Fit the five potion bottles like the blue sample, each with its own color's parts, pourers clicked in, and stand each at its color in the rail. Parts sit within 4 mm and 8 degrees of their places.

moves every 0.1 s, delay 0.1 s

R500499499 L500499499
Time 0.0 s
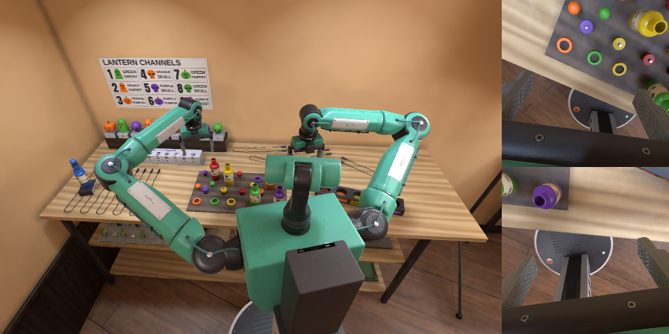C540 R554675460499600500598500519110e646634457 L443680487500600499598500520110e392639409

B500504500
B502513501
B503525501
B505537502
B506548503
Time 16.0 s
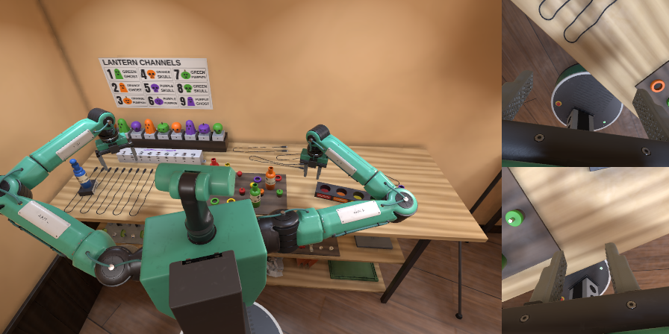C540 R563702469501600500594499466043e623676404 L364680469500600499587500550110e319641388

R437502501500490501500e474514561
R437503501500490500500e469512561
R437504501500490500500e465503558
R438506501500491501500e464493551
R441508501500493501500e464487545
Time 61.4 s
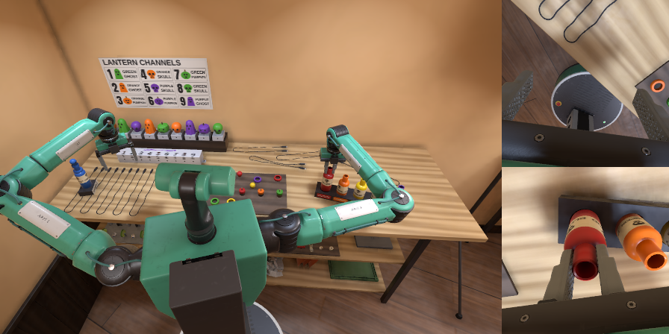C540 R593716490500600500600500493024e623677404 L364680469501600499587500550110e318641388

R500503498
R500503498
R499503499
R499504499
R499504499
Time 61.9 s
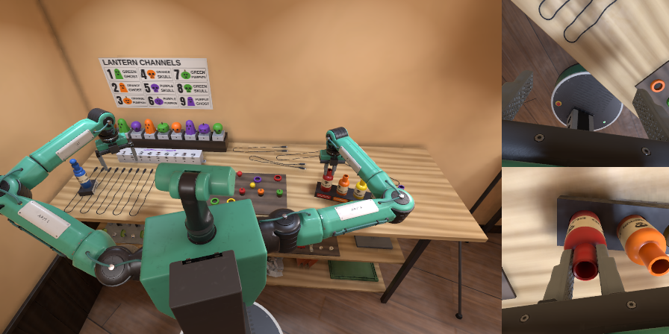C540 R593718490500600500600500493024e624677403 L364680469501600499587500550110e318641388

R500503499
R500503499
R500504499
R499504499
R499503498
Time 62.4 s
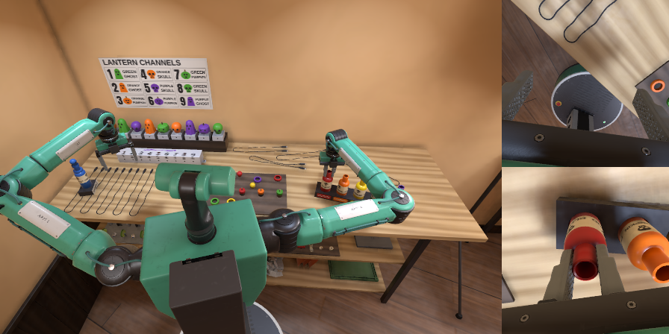C540 R593721491500600500600500493024e624678403 L364680469501600499587500550110e318641388

R499502498
R500501499
hold
hold
R500499499
hold
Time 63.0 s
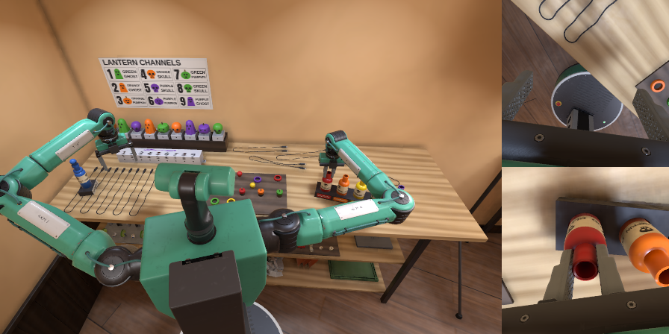C540 R593722490500600500600500493024e624678403 L363680469501600499587500550110e318641388

hold
hold
R500499499500500500513
hold
hold
R499499499
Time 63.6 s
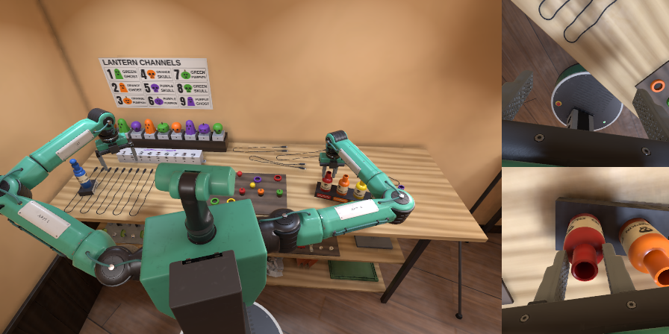C540 R593722490500600500600500493037e624678403 L364680469501600499587500550110e318641388

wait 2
R499497499
R499486499
R499474499
R497467499
R492468501
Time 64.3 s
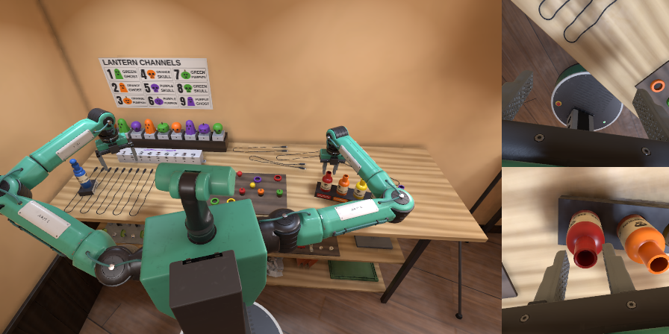C540 R593715490500600500600500493037e623677403 L364680469501600499587500550110e319641388

R478477505
R463490509500500500521
R451502512
R444509514
R442514514
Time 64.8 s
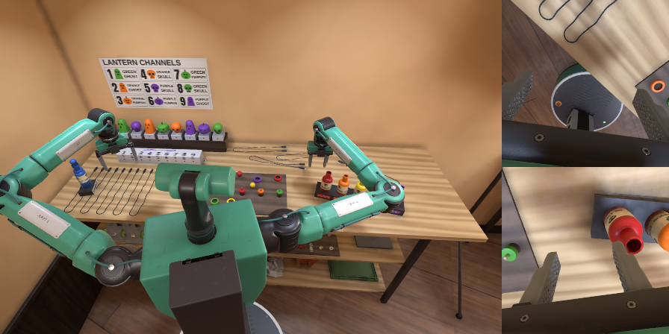C540 R576709495500600500600500493058e620677414 L364680469500600499587500550110e319641388

R443517514e481502540
R443519514e478503540
R443520514e475504540
R444521514
R444521514
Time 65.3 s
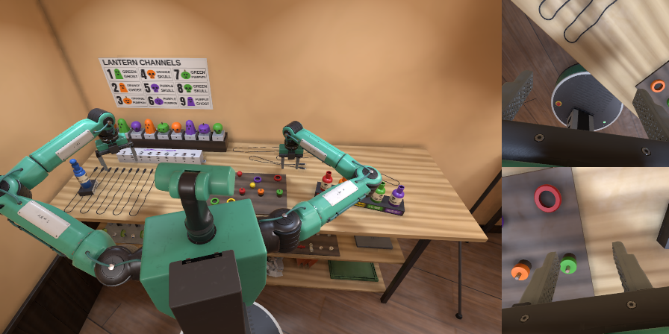C540 R545719504500600500600500493058e609679436 L363680469501600499587500550110e318641388

R444523514
R446524514
R449525513
R454524511e466508528
R467523508e475507519
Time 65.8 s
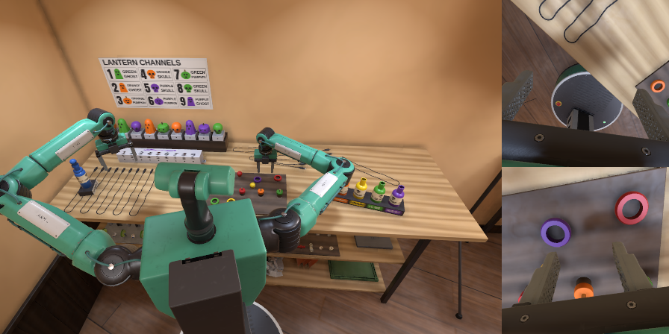C540 R513734513500600499600500493058e588685458 L363680469501600499587500550110e318641388

R480519504
R492511501
R498503500
hold
hold
hold
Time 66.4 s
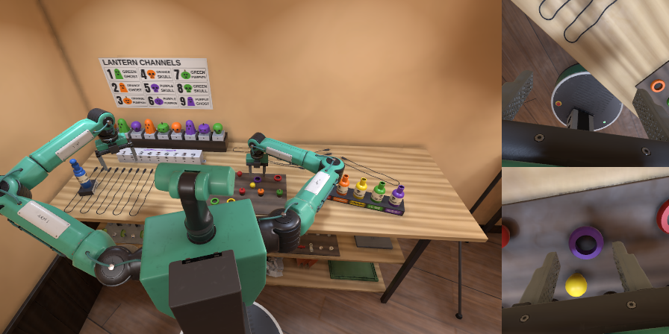C540 R507740515500600500600500493058e584688461 L363680468501600499587500550110e318641388

hold
R501499499
R502499499
hold
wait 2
R500510499
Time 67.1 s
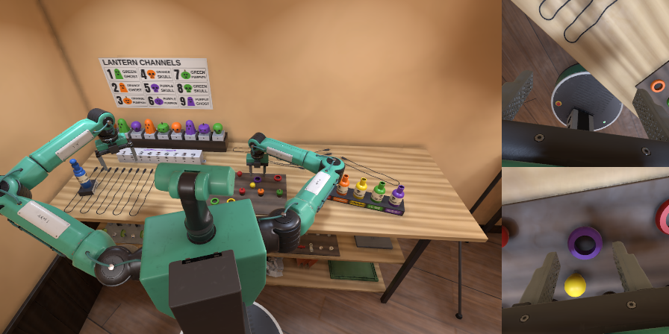C540 R508740515500600500600500493058e584688461 L363680468501600499587500550110e318641388

R500521499
R500521499
R500514499
hold
R500501499
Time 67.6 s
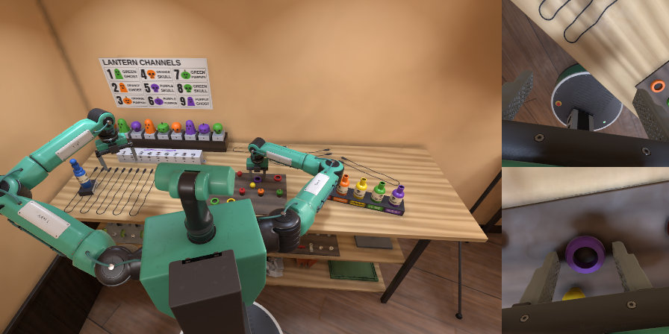C540 R508748515500600500600500493058e584691461 L363680469501600499587500550110e318641388

hold
R500499499500500500460
R500499499500500500460
R500499499500500500460
R501499499500500500490
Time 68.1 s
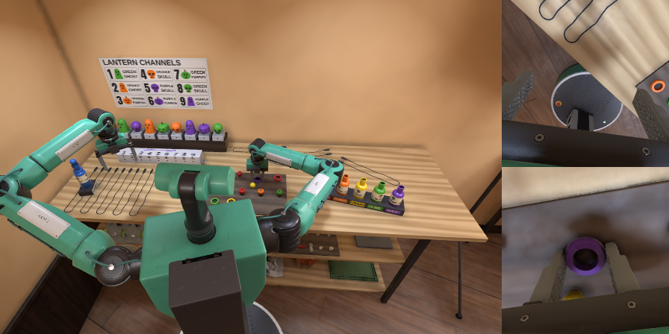C540 R508748515500600500600500493043e584691461 L363680469501600499587500550110e318641388

R501499499500500500490
R500499499500500500490
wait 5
R503487498
R509474495
R523466488500502500500
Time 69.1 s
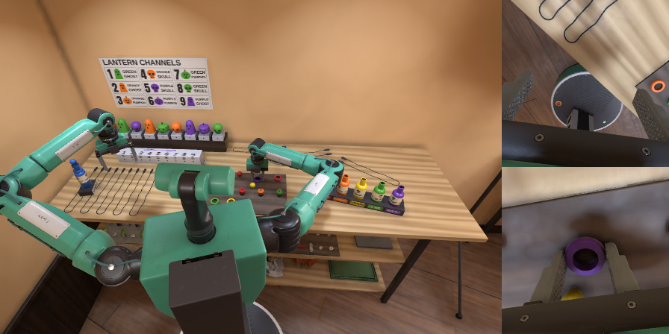C540 R508747515500600500600500493043e584690461 L363680469501600499587500550110e318641388

R536466481500503500500
R546470476500505500500
R550475473500507500500
R552478473500509500500
R554481473499509499500
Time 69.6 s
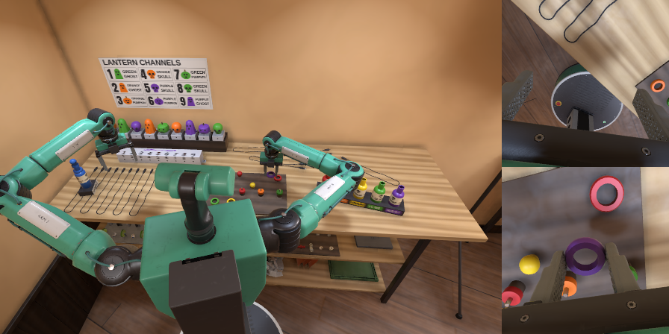C540 R527730504500600501599501486043e601684446 L363680468501600499587500550110e318641388

R555482474499509499500
R555484474499509500500
R556485475500509500500
R556486476500509500500
R556486477499510500500
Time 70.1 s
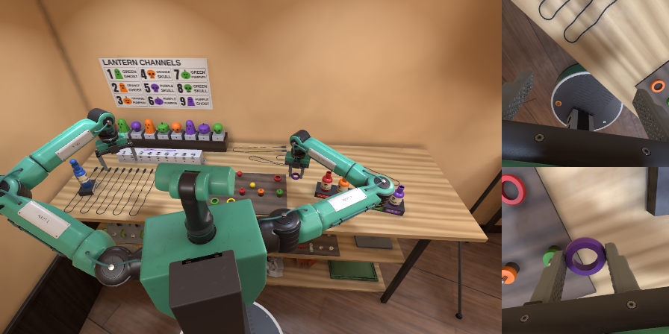C540 R557721490500600501595501469043e618679420 L364680469501600499587500550110e318641388

R557487478499510499500
R557487480500509499500
R558486481500509500500
R558486483500509500500e506499466
R558487484500509499500e504502471
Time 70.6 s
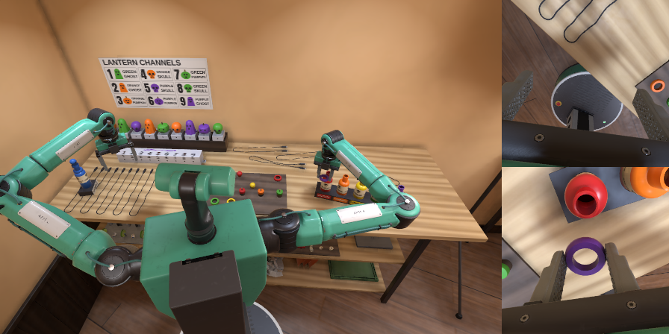C540 R588714479499600500588501453043e625676394 L364680469501600499587500550110e319641388

R558487485500509499500
R559487486500509499500
R560488487500509499500
R560488489500510499500
R560490490500510499500e500500495
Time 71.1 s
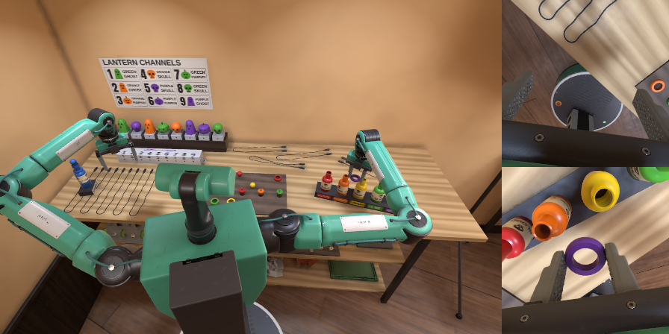C540 R621708471499600500579501438043e626676380 L364680469501600499587500550110e319641388

R560491491500509499500e500502500
R560494492500508499500e500500506
R559497492500507499500e500500509
R555503493500505499500
R548509494500503499500
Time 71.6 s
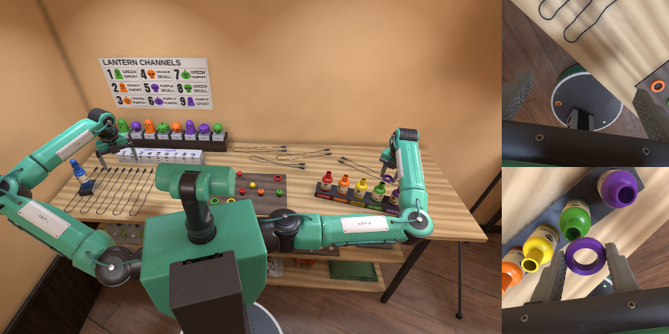C540 R654705465499600500568501426043e626676380 L364680469501600499587500550110e318641388

R531516497
R515519499
R505512499
R501503499501501499500
hold
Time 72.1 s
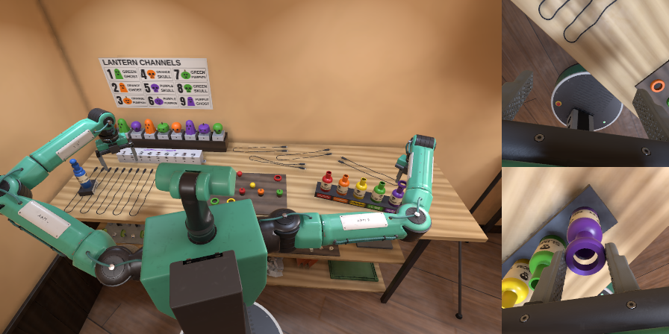C540 R669713464500600500566500425043e626675383 L364680469500600499587500550110e318641388

hold
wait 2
R498498499
R497498499
hold
hold
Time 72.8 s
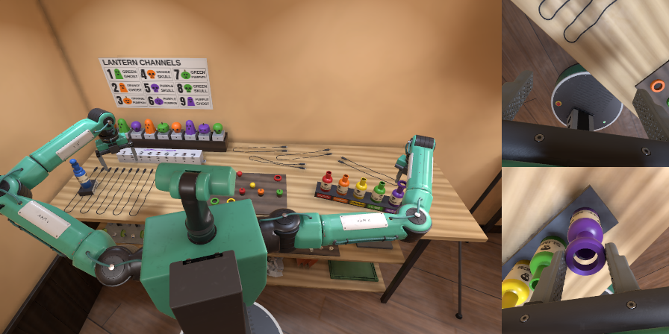C540 R669713464500600500565500424043e626675382 L364680469500600499587500550110e318641388

hold
R499500499
R500501499
R500502499
R499503499
R499504498
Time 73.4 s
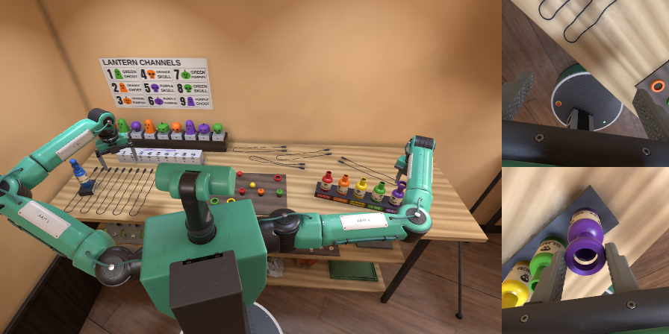C540 R669713464500600500565500424043e626675382 L364680469501600499587500550110e318641388

R499504498
R500504499
R500504499
R499504499
R499504499
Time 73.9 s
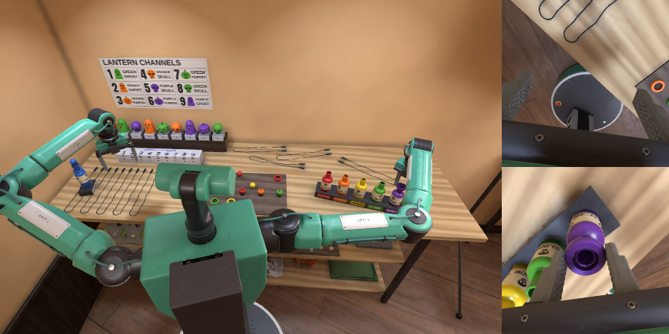C540 R669717464500600500565500424043e626675382 L364680469501600499587500550110e318641388

R499504499
R499504499
R499504499
R500504498
R500504498
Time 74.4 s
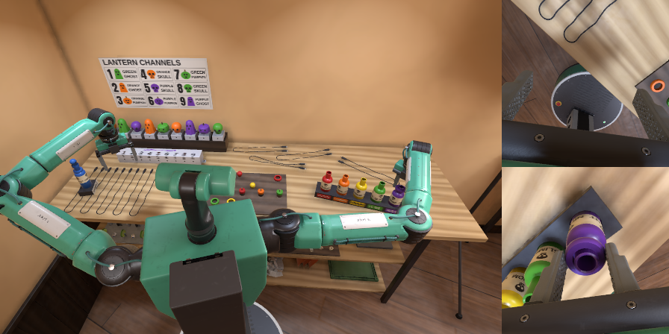C540 R669720464500600500565500424043e626675381 L364680469501600499587500550110e318641388

R499504499
R499504499
R499504499e501504503
R499503499
hold
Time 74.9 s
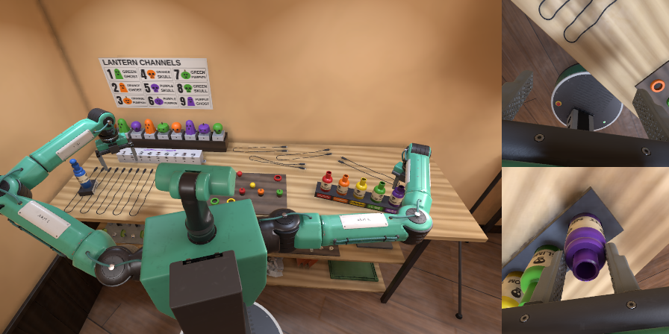C540 R669723464500600500565500424043e626676381 L364680469501600499587500550110e318641388

hold
R500499499
hold
hold
R499499499
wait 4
R500499499500500500513
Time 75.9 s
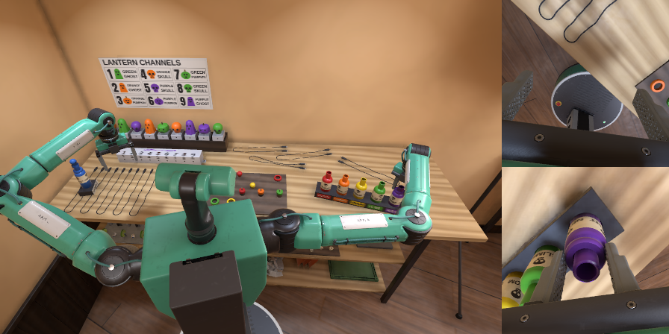C540 R669723464500600500565500424043e626676381 L364680469501600499587500550110e319641388

hold
R499498499
hold
R499495498
R499485498
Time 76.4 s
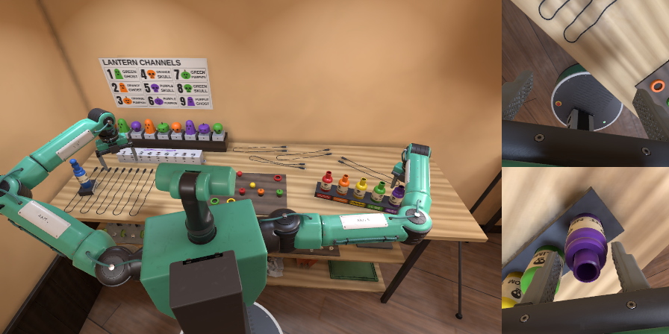C540 R669723464500600500565500424056e626676381 L364680469501600499587500550110e318641388

R499473499
R496466499
R489465500
R473473500500499500500
R457482501500498500500e501503493
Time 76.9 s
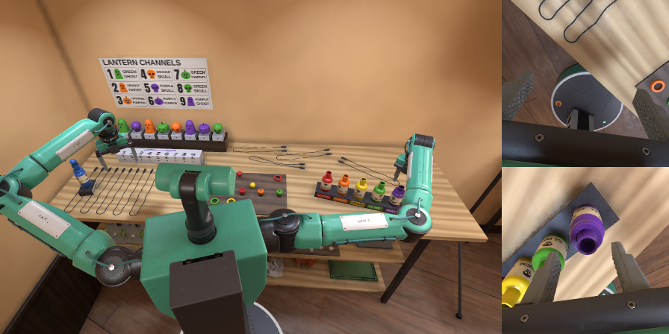C540 R667709464500600500565500424056e626675382 L364680469500600499587500550110e318641388

R446491501500497500500
R439497501500495500500
R436501501499494501500e499493490
R436503502500493501500e500495497
R437505502500493501500
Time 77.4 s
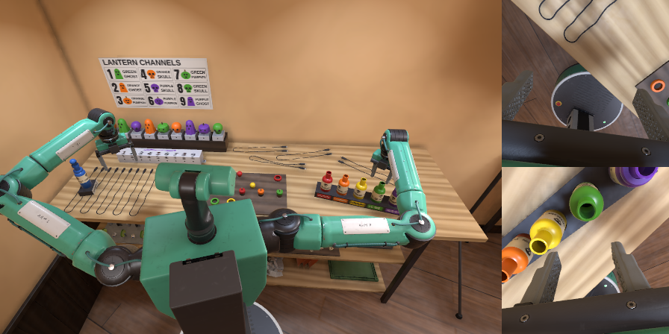C540 R638705466501600500570500429056e626674376 L364680468500600499587500550110e318641388

R437506502500493501500
R436509501500492501500
R436508502500492501500
R437508502500493501500
R437509501500493501500e499505526
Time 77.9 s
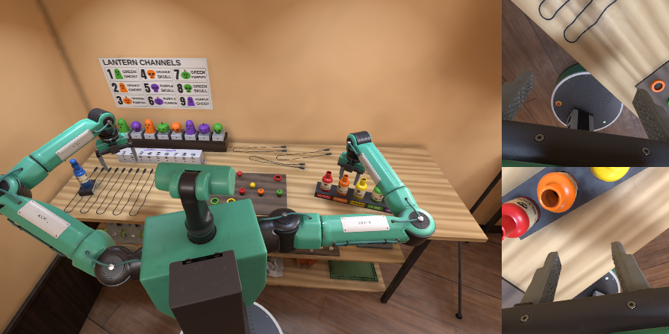C540 R605709468501600500579499439056e626674379 L364680469500600499587500550110e318640388

R437509501500492501500
R437509502500492501500
R436509502500492501500
R437509502500492501500
R437508502500493501500
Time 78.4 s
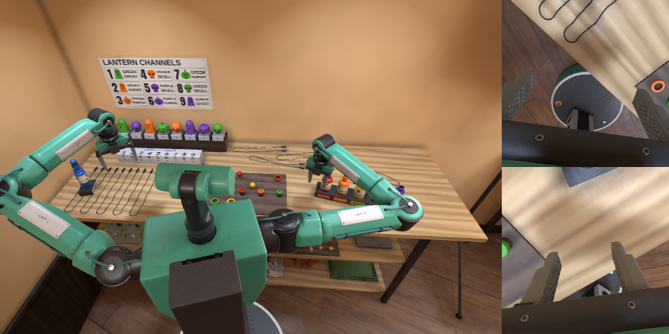C540 R571714470501600501587499451056e625676396 L364680469500600499587500550110e319640388

R437508502500493501500
R438509501500492501500e480507556
R439509501500492501500e475504557
R439508502500493501500
R438508502500493500500
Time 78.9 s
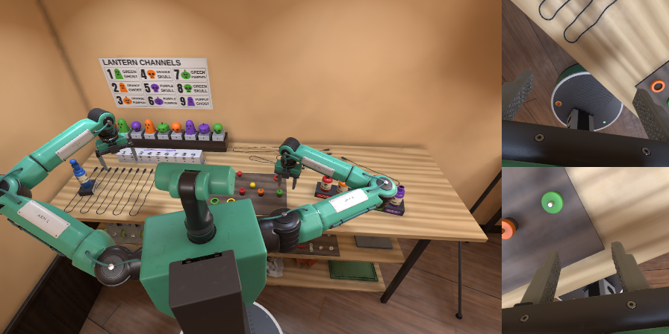C540 R537719472500600500593500464056e616679425 L364680469500600499587500550110e318640388

R438508502500492500500
R439508502500492501500
R439509502500493501500
R439509501500493501500e449506544
R439510502501492501500e444505540
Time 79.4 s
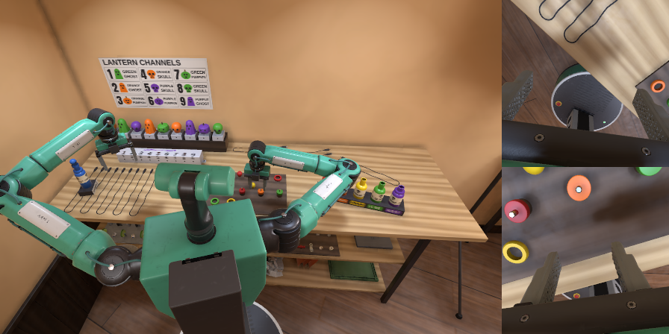C540 R504724474501600500597499477056e593684454 L363680469501600499587500550110e318641388

R439510502501492500500e442507536
R440512502500494500500e443509530
R441513502500495501500e444509524
R444515502501496501500e446509519
R450517502501497501500
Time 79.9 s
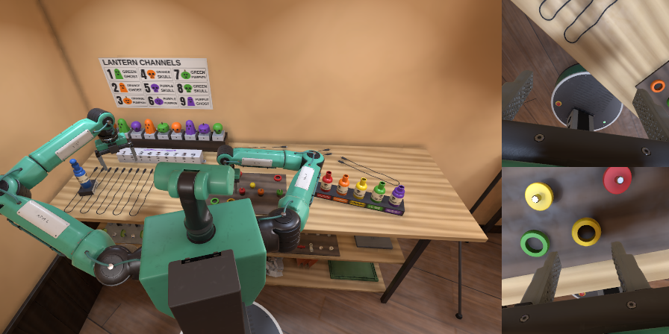C540 R470731476501600500599499490056e562687473 L363680469501600499587500550110e318640388

R464517502
R479516501
R492509500
R499502500
hold
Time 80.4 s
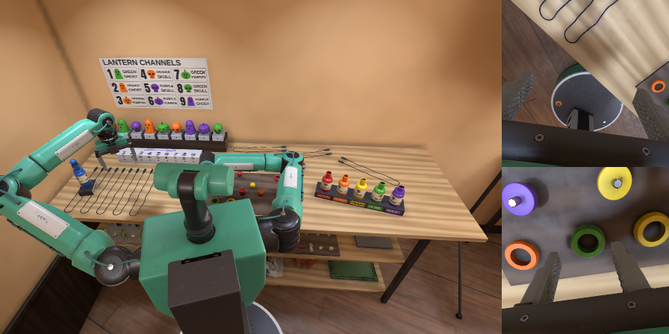C540 R452739477500600500600500492056e545691477 L363680468501600499587500550110e318640388

hold
hold
hold
R502500499
R503500499
hold
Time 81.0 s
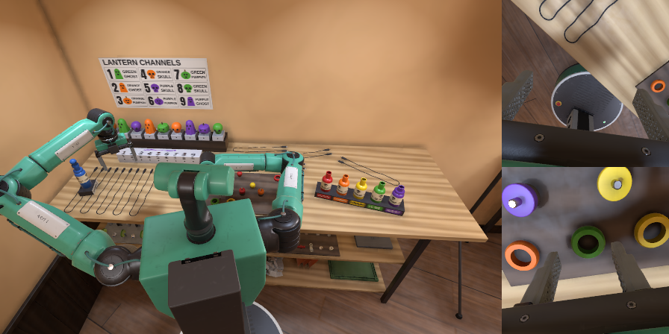C540 R453739477500600501600500492056e546692477 L363680468501600499587500550110e318640388

hold
hold
R502507498
R502516497
R502518498
R501515499
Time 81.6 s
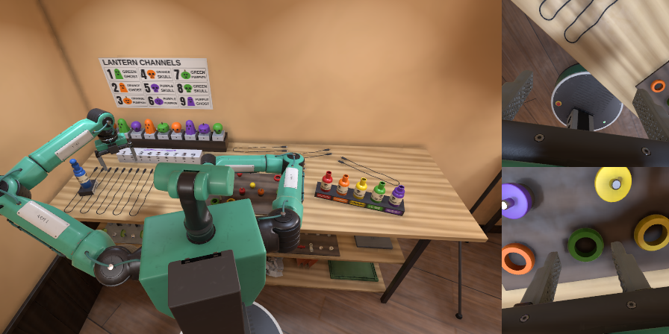C540 R453743476500600500600500492056e546694477 L363680468501600499587500550110e318640388

R501512499
R501508499
R501503500500500500500
hold
hold
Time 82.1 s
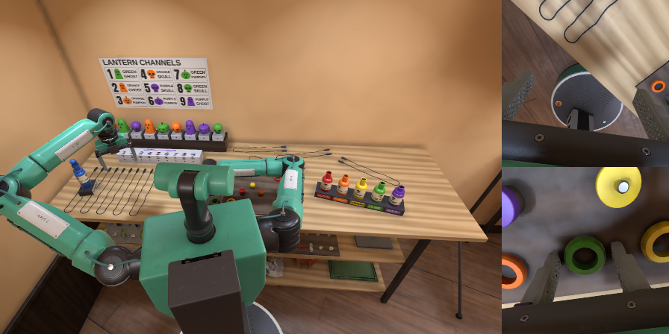C540 R454748476500600500600500492056e547696476 L363680468501600499587500550110e318640388

R501499499500500500460
R501499499500500500460
R501500499500500500460
R500500499500500500490
R500499499500500500490
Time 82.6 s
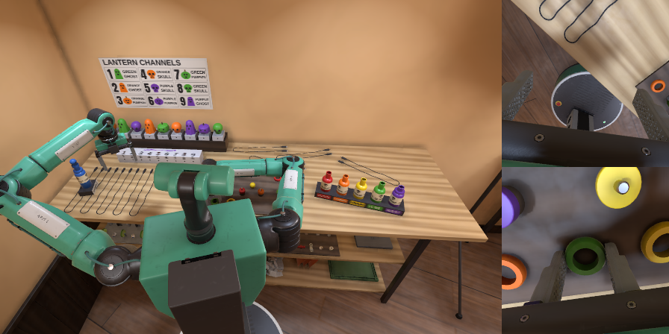C540 R454748476500600500600500492043e546696476 L363680468501600499587500550110e318640388

R501499499500500500490
hold
hold
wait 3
R505487500
R512474499
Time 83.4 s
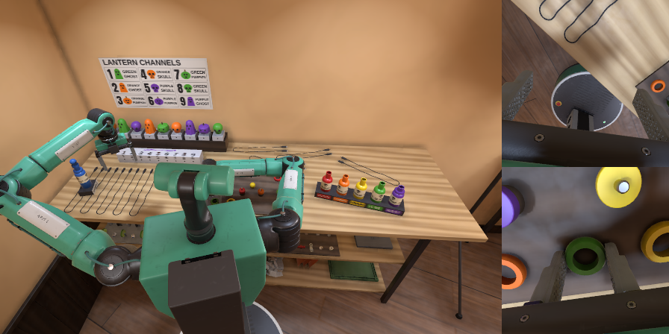C540 R454748476501600500600499492043e546696476 L363680468501600499587500550110e318640388

R529469499
R546471498500502500500
R558474498500504500500
R562479498499504500500
R564483498499505500500
